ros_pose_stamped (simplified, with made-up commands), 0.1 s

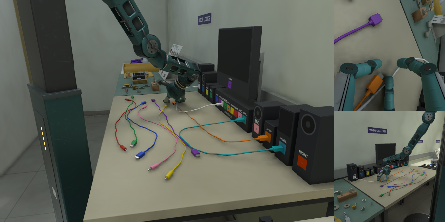R 501 145 873, 37 72 -59, 90 -13 41, 35, tips 0 -26 152, 23 13 152, -23 13 151. Base. Camera -306 -849 1210, 58 75 -30, 79 -62 -3
pose: {position: {x: 0.5009, y: 0.1449, z: 0.8732}, orientation: {x: -0.612, y: -0.646, z: -0.437, w: 0.130}}
gripper: {position: 0.0353}
thumb: {thumb_x: 0.0000, thumb_y: -0.0255, thumb_z: 0.1519}
index: {index_x: 0.0228, index_y: 0.0131, index_z: 0.1522}
middle: {middle_x: -0.0225, middle_y: 0.0130, middle_z: 0.1512}
base: {forward: 0.0000, left: 0.0000, turn_left: 0.000}

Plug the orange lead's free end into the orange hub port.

pose: {position: {x: 0.4962, y: 0.1360, z: 0.8713}, orientation: {x: -0.613, y: -0.646, z: -0.436, w: 0.130}}
gripper: {position: 0.0395}
thumb: {thumb_x: 0.0000, thumb_y: -0.0275, thumb_z: 0.1521}
index: {index_x: 0.0229, index_y: 0.0134, index_z: 0.1522}
middle: {middle_x: -0.0261, middle_y: 0.0150, middle_z: 0.1518}
